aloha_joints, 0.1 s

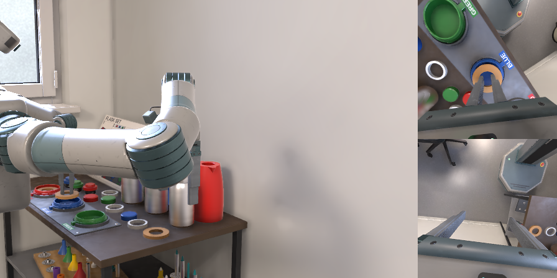R joints 106 76 -83 132 -72 104 -122, 397 -389 259, 0 0 -100, 0 100 0, 128. L joints 104 76 -118 137 81 -77 125, 390 379 63, 0 0 -100, -90 44 0, 21. Torso joints 630. Base. Camera -244 -1421 626, 57 80 -19, 82 -58 2
[1.808, 1.334, -2.063, 2.390, 1.411, -1.351, 2.179, 0.17, 1.858, 1.328, -1.450, 2.299, -1.248, 1.821, -2.127, 1.00, 0.630, 0.000, 0.000, 0.000]

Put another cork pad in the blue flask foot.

[1.801, 1.331, -2.065, 2.385, 1.405, -1.343, 2.177, 0.18, 1.858, 1.328, -1.450, 2.299, -1.248, 1.821, -2.127, 1.00, 0.630, 0.000, 0.000, -0.001]
